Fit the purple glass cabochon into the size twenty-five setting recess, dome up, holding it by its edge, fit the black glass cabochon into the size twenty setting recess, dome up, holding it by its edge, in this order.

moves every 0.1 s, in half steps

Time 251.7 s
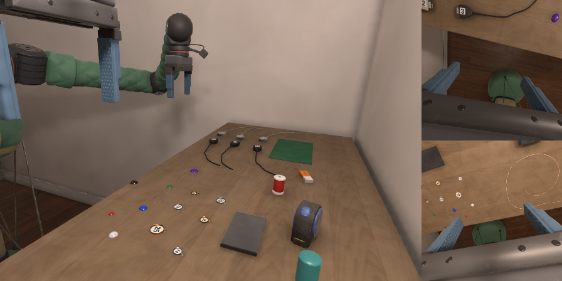C517 R461514321500600500462500407110e353511280 L472530480500600500462500407110e431527587

R496498499 L498496499500500500460
L499500488500500500460e511498485
L504506474500500500460e516488482
L512512454500500500460e527478467
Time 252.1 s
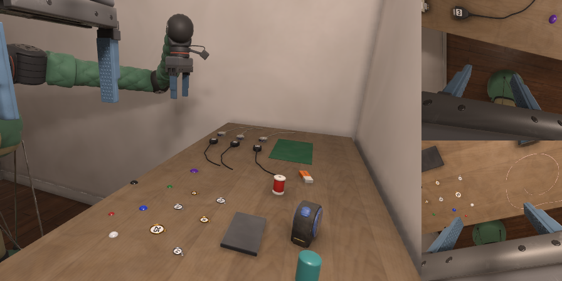C517 R461514321500600500462500407110e353511280 L473531476500600500462500407060e432525586

R498498499 L518518436500500500466e534472459
L521524423e539466448
L524530416e542462441
L527536412e545484428
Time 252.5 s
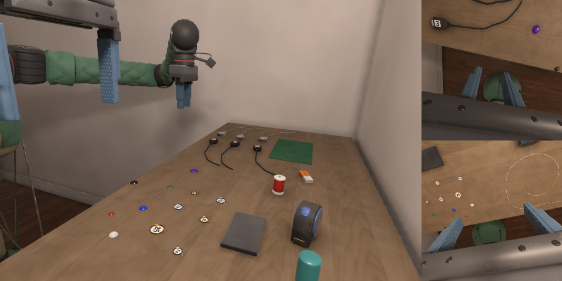C517 R461514321500600500462500407110e353511280 L479537460499600501462500407036e439517576

L527538412e544514418
L526544410e543526412
L525550412e538530415
L525554420e531530423
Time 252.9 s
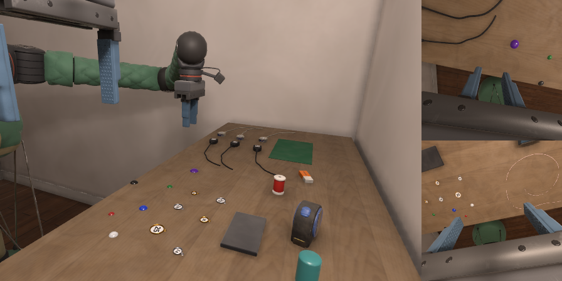C517 R461514321500600500462500407110e353511280 L485548441499600500462500407036e448520560

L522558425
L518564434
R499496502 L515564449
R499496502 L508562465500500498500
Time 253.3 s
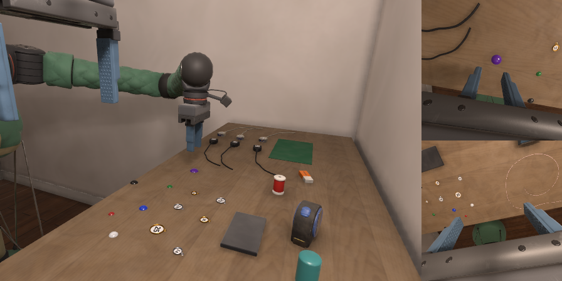C517 R461514321500600500462500407110e353510280 L489562428499600501462500407036e452526548

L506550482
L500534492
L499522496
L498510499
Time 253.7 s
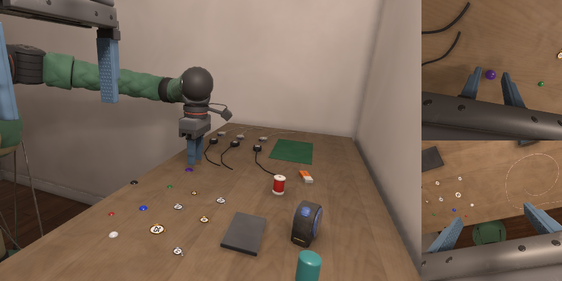C517 R461514321500600500462500407110e353510280 L490570426500600500462500407036e452530546

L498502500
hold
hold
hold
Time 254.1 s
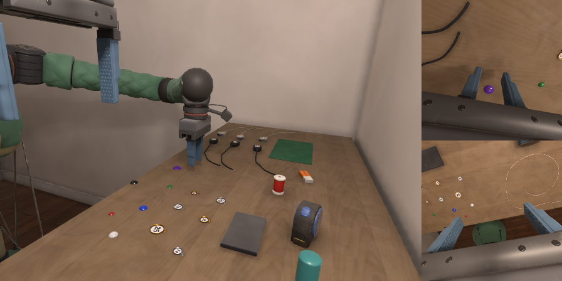C517 R461514321500600500462500407110e353510280 L490570426500600500462500407036e452531546

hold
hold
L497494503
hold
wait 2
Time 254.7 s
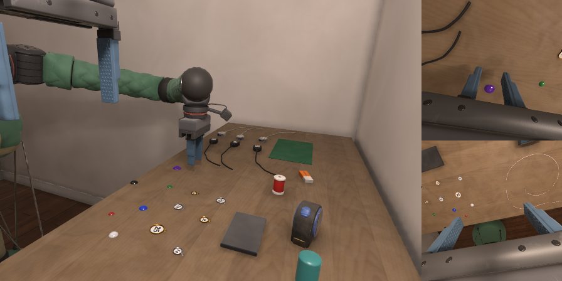C517 R461514321500600500462500407110e353510280 L489570426500600500462500407036e452531546

L486498503
L473498506
L459498510e497502507
L451498511
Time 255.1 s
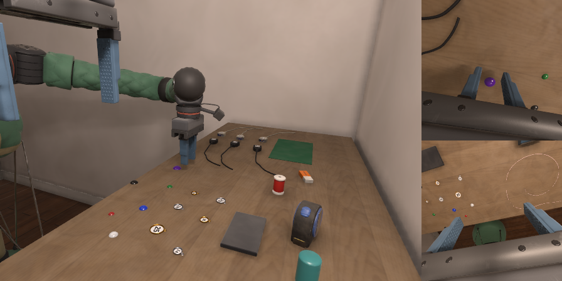C517 R461514321500600500462500407110e353511280 L483570428500600500462500407036e451530548

L455498510
L465500508
L475498506
R498498500 L482498504
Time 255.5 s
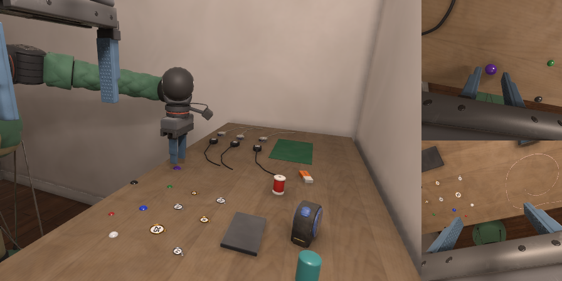C517 R461514321500600500462500407110e353511280 L477570429500600500462500407036e450531551

hold
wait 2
L498500500
L498504500
L498508500
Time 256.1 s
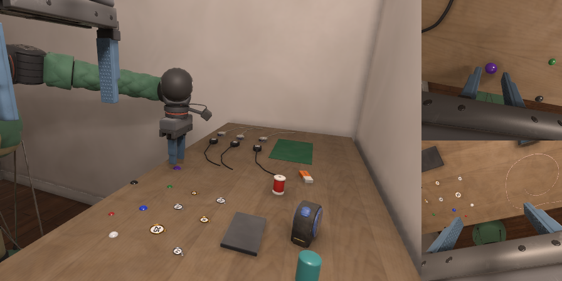C517 R461514321500600500462500407110e353511280 L476571429500600500462500407036e450531552

L498508500
L498508500
L498508500
L498508500
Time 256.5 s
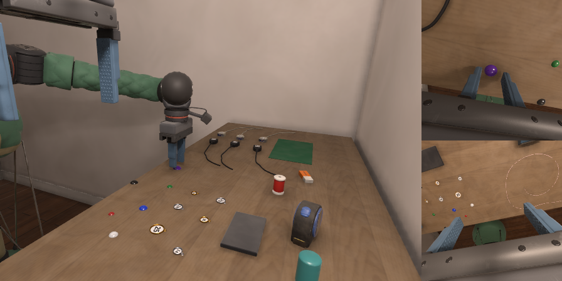C517 R461514321500600500462500407110e353511280 L476573429500600500462500407036e449533552

L498508500
L498510500
L498510500
L498508500
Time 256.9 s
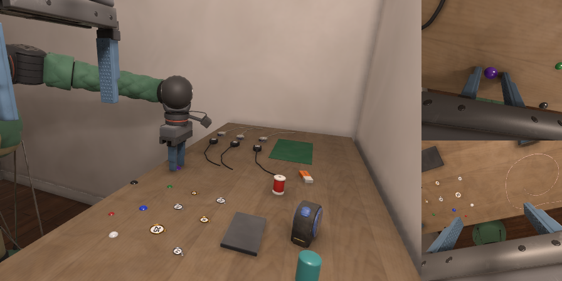C517 R461514321500600500462500407110e353511280 L476576429500600500462500407036e449534552

L498508500
L498508500
L498498500
hold
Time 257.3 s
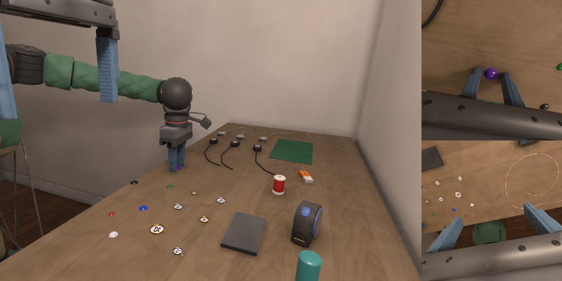C517 R461514321500600500462500407110e353511280 L476577429500600500462500407036e449534552

hold
hold
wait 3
L498500500500500500497
L498502500
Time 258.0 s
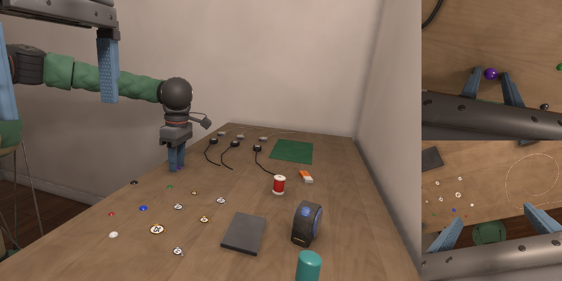C517 R461514321500600500462500407110e353511280 L476577429500600500462500407036e449534552

hold
L498502500500500500497
hold
L498502500500500500497
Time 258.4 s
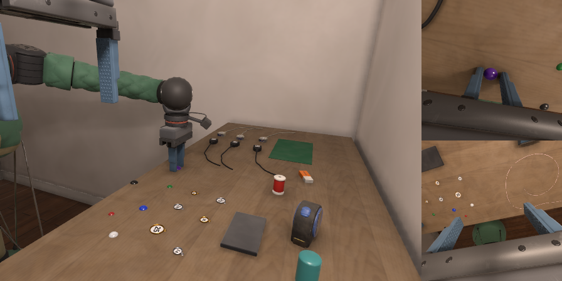C517 R461514321500600500462500407110e353511280 L476577429500600500462500407031e449534552

hold
L498502500500500500497
hold
L498502500500500500497
hold
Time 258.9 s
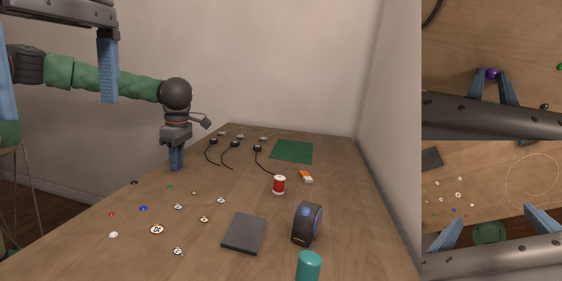C517 R461514321500600500462500407110e353511280 L476577429500600500462500407024e449534552

L498502500500500500497
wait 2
L499490502
L498476500
L499456496500500500497
L497444486
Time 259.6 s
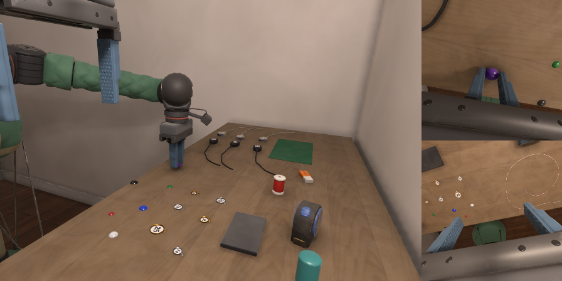C517 R461514321500600500462500407110e353511280 L476572429500600500462500407024e449533551

L496452458
L497466427
L498484404e528498401
R498500499 L500494395
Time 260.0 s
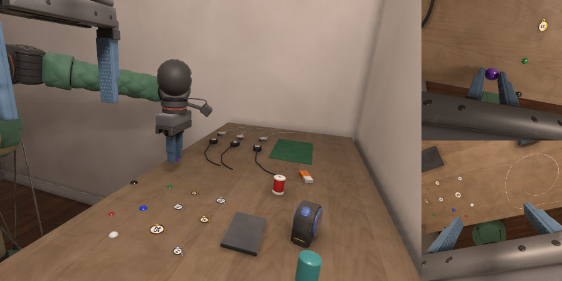C517 R461514321500600500462500407110e353511280 L476565415499600500462500407024e454530538

L499496389
R496496501 L497498390
L495498392
L495496392e507498388
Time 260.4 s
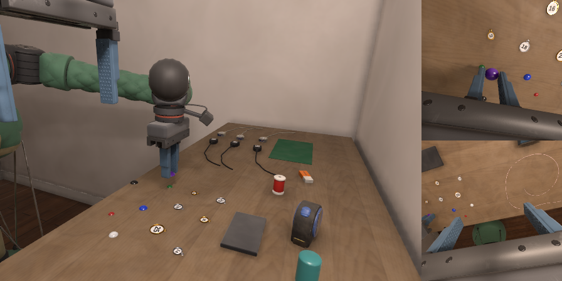C517 R461514320500600500462500407110e353511280 L476565391499600501462500407024e458531514

R499496504 L498496396e503494388
R499496504 L498496396e498494385
L499498406
L500496420
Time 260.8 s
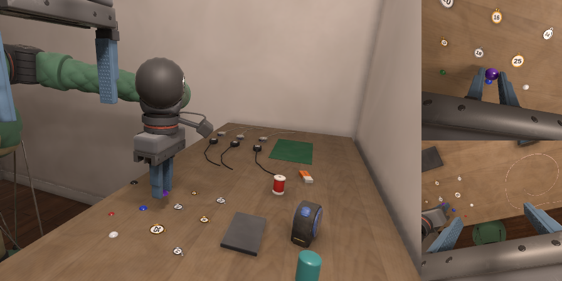C517 R461514320500600500462500407110e353510280 L476565368499600501462500407024e458528492

L498498439
L498496455
L500496473
L499496486
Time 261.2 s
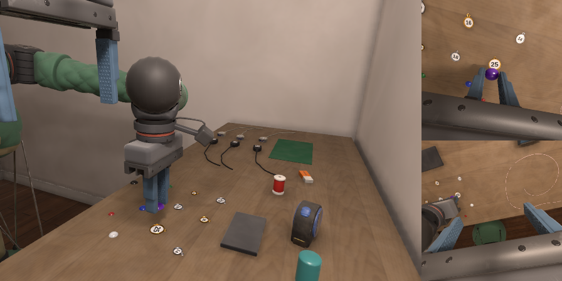C517 R461514320500600500462500407110e353510280 L476565358500600501462500407024e456528481

L499498494
hold
hold
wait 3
L501496504
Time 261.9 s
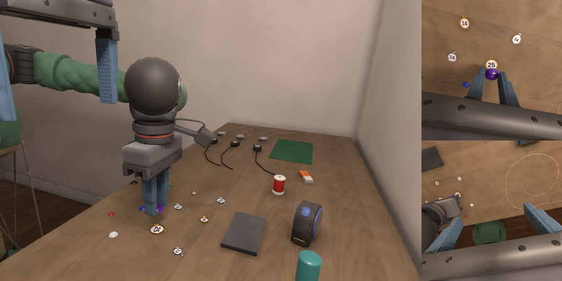C517 R461514320500600500462500407110e353510280 L476566356500600500462500407024e456528480

hold
R499496502 L499496504
hold
hold
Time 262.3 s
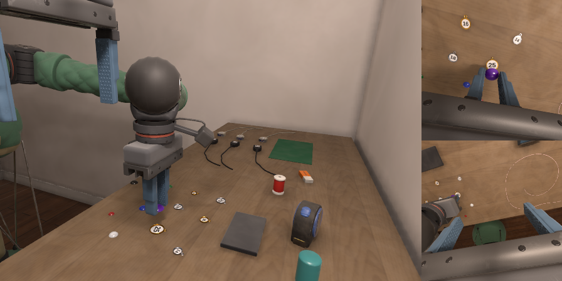C517 R461514320500600500462500407110e353510280 L476565357500600500462500407024e456528481

L499514502
L499532502
L499540502
L498534500
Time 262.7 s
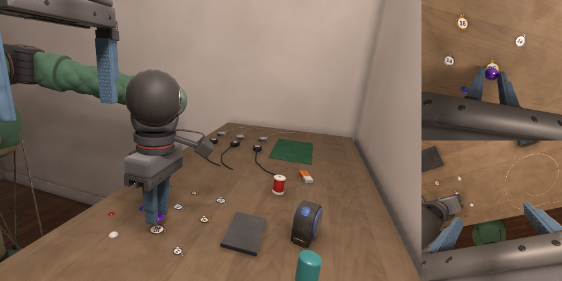C517 R461514320500600500462500407110e353510280 L476571357500600500462500407024e456531481

L496524501
L497510503
L499502502
hold
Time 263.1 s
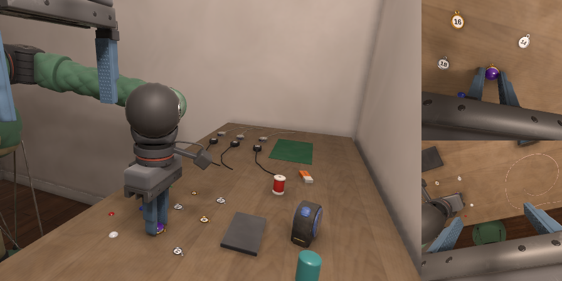C517 R461514320500600500462500407110e353510280 L476575357500600500462500407024e455533481

hold
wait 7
L498498500
hold
L499498502
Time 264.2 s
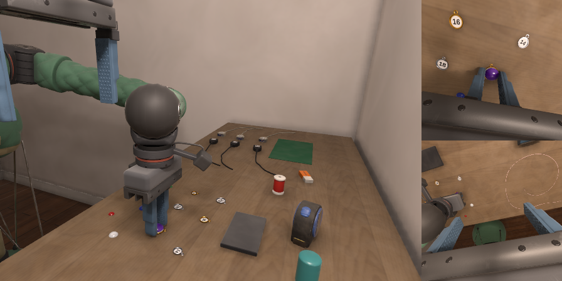C517 R461514320500600500462500407110e353510280 L476576356500600500462500407024e455533481

hold
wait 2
L499496502500500500507
hold
hold
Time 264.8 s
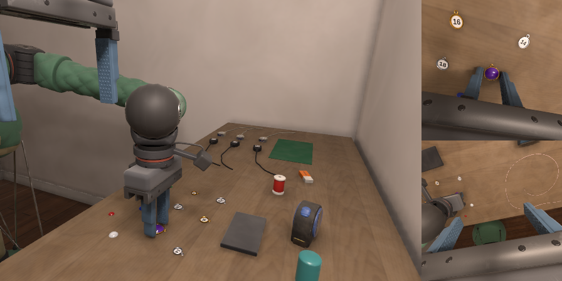C517 R461514320500600500462500407110e353510280 L476575357500600500462500407031e455533481

hold
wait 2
L499486502e500492490
L497474505
L492464518
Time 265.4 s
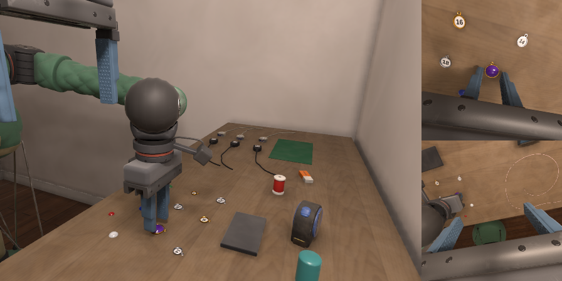C517 R461514320500600500462500407110e353511280 L475572357500600500462500407031e456531481

L482464535
L470474558
R499496504 L460488577
L457498588500500500500
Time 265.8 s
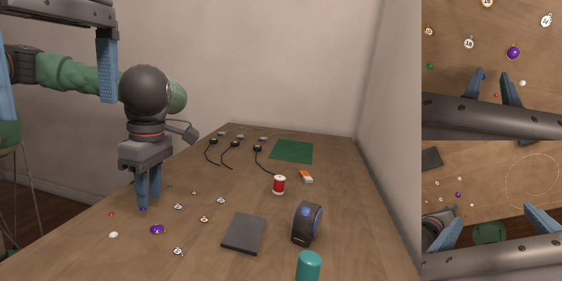C517 R461514320500600500462500407110e353511280 L469568370500600500462500407031e457531493

L454498595e502516586
L453498597e499512584
L450498596e496514587
L453502589e493516576
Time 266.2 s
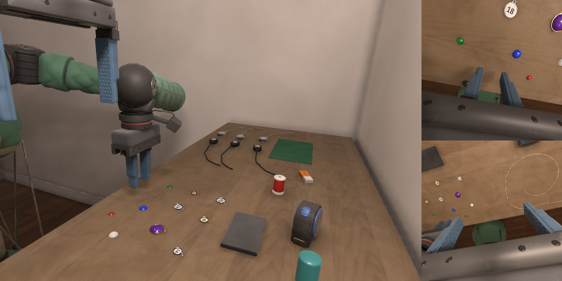C517 R461514320500600500462500407110e353511280 L459568390501600500462500407031e457533513

L459506579e492514570
L469510563
L478512548
L484512530
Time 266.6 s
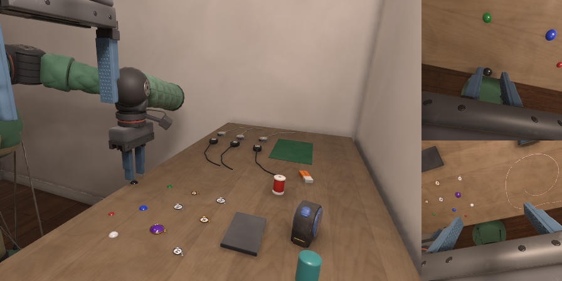C517 R461514321500600500462500407110e353511280 L453571402500600500462500407031e456535526

L488508519
hold
L497498505
hold
hold
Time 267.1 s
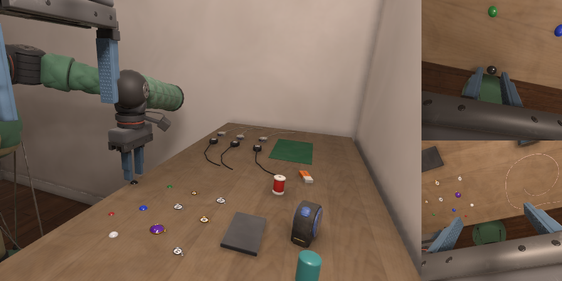C517 R461514320500600500462500407110e353511280 L452572404500600500462500407031e455536528

L500506502
L500514502
L500518502
L499514502
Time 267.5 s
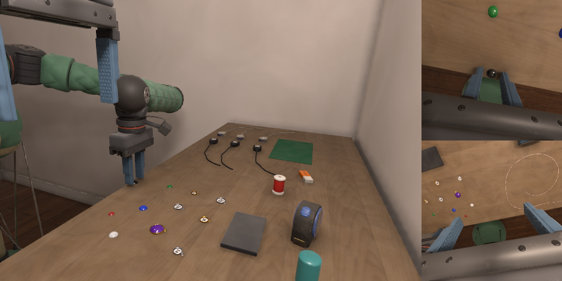C517 R461514320500600500462500407110e353511280 L452575404500600500462500407031e455537529

L499510502
L498504500
L498502500
L498500500500500500497
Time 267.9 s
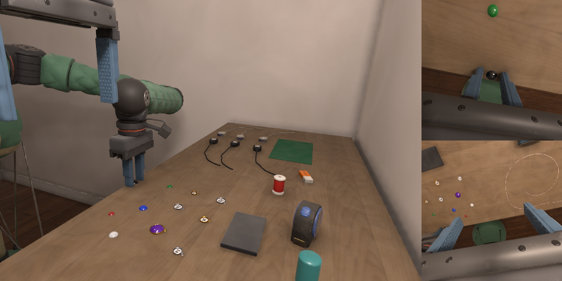C517 R461514320500600500462500407110e353511280 L452577404500600500462500407031e455538529

hold
hold
L499500502500500500497
hold
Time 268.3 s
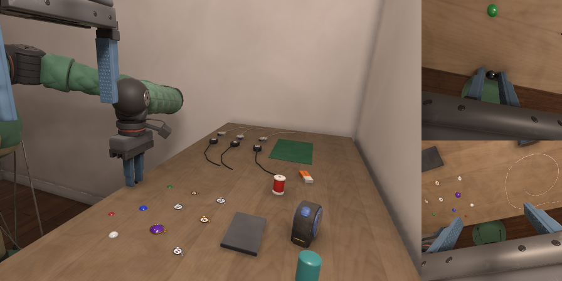C517 R461514320500600500462500407110e353511280 L452577404500600500462500407025e454538529

L499500502500500500497
hold
L499500502500500500497
hold
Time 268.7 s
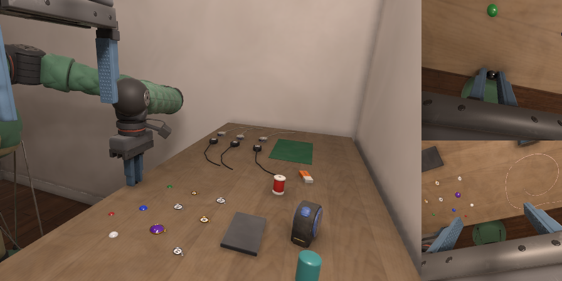C517 R461514320500600500462500407110e353511280 L452577404500600500462500407019e454538529

L499500502500500500497
hold
L499500502500500500497
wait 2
L499490502
L499476502
L500456500
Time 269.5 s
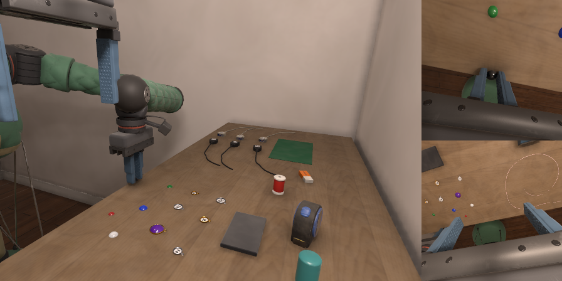C517 R461514320500600500462500407110e353511280 L452574404500600500462500407019e455538529

L508446498500500500497
L537452489
L565466479
L585484470e509482459
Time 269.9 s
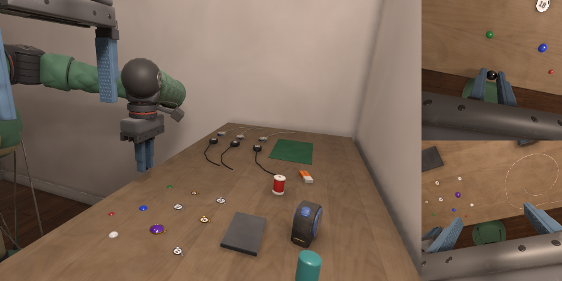C517 R461514320500600500462500407110e353511280 L462565401500600500462500407019e456533525

L593494466
L599496467
L595498468
L599496467
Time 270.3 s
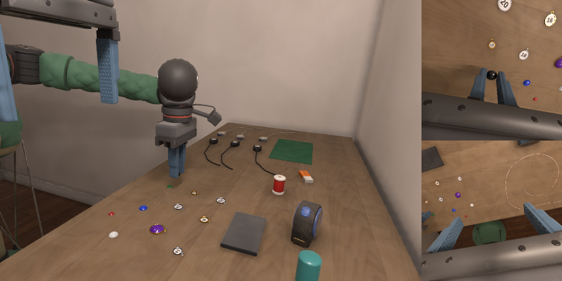C517 R461514320500600500462500407110e353511280 L483565393499600500462500407019e458530517

L599496465e504488439
L587496469e504488437
L574496474e502490440
L557498481
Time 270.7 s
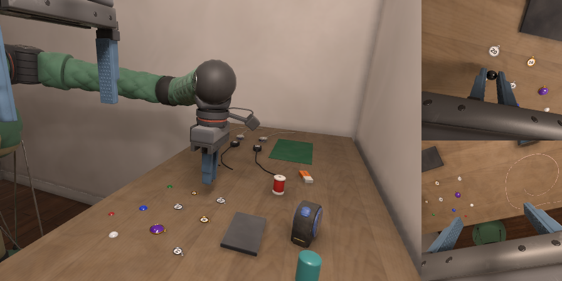C517 R461514320500600500462500407110e353511280 L501565386499600501462500407019e459527505

L542496488
L527496494
L516496496
hold
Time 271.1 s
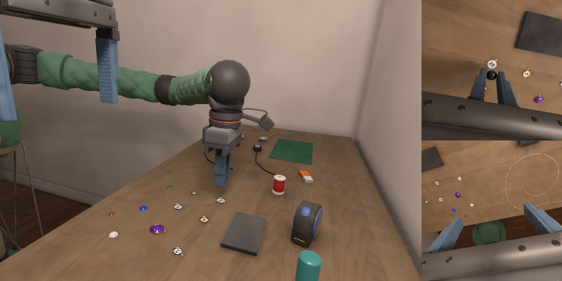C517 R461514320500600500462500407110e353510280 L507565384500600500462500407019e459525501

hold
L499498502
hold
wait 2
L499516502
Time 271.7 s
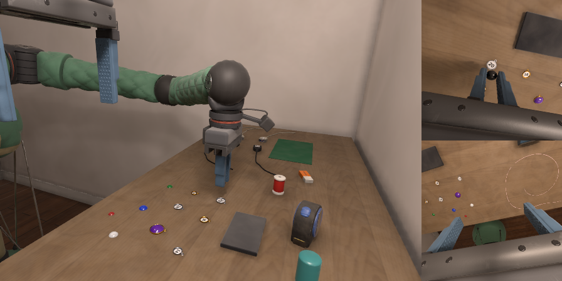C517 R461514320500600500462500407110e353510280 L507565384500600500462500407019e459526501

L500534502
L500540502
L500532502
L499524502
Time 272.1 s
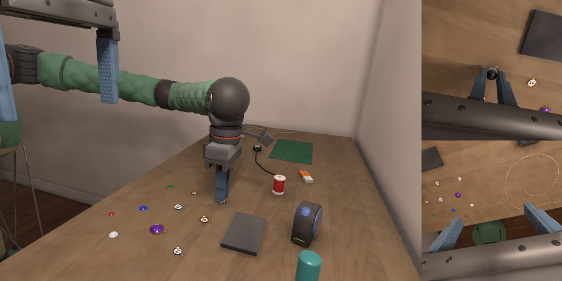C517 R461514320500600500462500407110e353511280 L507574384500600500462500407019e458530501

L499512502
hold
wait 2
L499498502
L498500500
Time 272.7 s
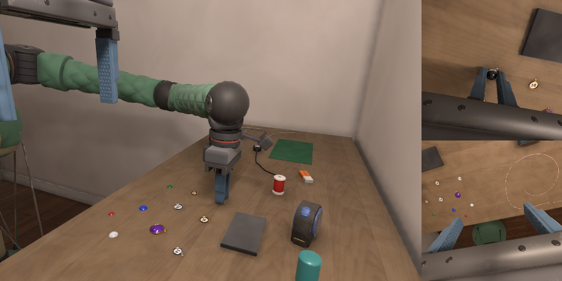C517 R461514320500600500462500407110e353510280 L507575384500600500462500407019e458531501

hold
L499498502
hold
hold
hold
L499498502500500500507
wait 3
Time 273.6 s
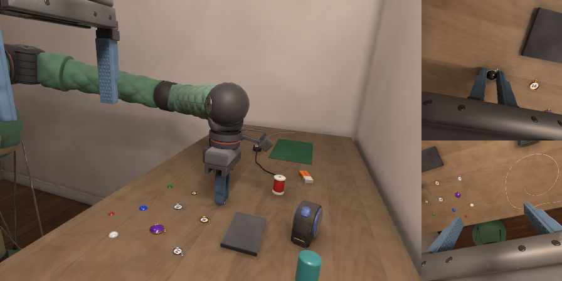C517 R461514320500600500462500407110e353510280 L507576384500600500462500407019e458531501

hold
hold
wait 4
L499486502500500500529
L499474502e501490485
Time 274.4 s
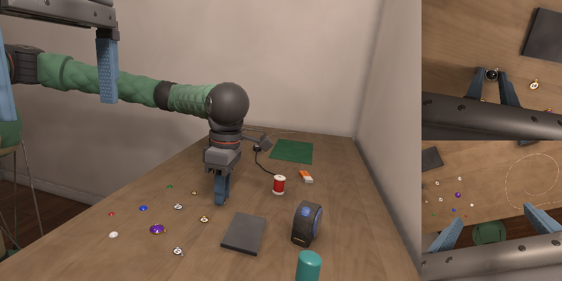C517 R461514320500600500462500407110e353511280 L507575384500600500462500407026e458531501

L497458503e503482485
L493446504e502480489
L487432505e502476491
L483424508e503472493
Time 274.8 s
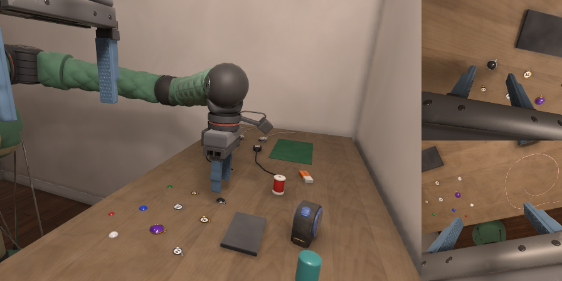C517 R461514320500600500462500407110e353511280 L506565385500600500462500407055e459525502

L482428510
L480440511
L484458510
L487474507500500500500
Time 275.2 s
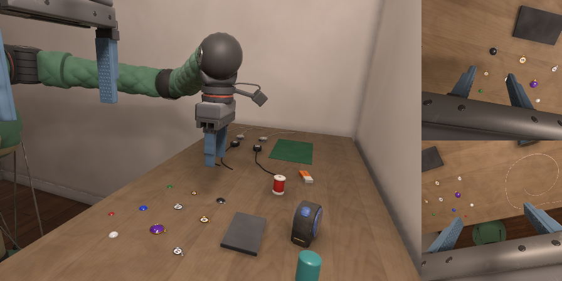C517 R461514320500600500462500407110e353511280 L502552386500600500462500407055e459520504

L491486504
hold
hold
hold
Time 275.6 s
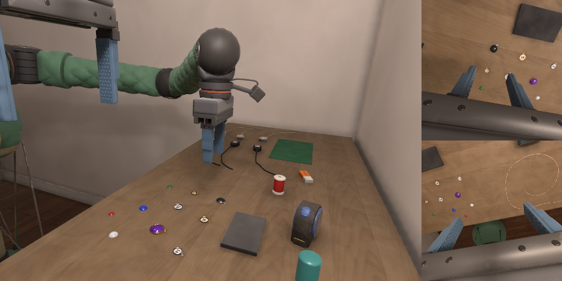C517 R461514320500600500462500407110e353511280 L501551387500600500462500407055e459519504

hold
hold
hold
hold
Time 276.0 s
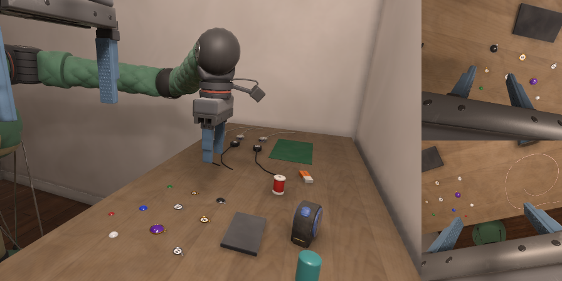C517 R461514320500600500462500407110e353511280 L501551387500600500462500407055e459519504

hold
hold
hold
hold
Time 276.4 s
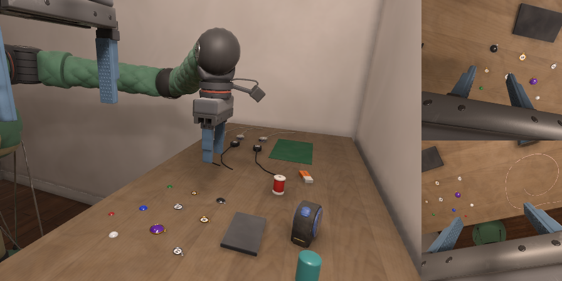C517 R461514320500600500462500407110e353511280 L501551387500600500462500407055e459519504

done
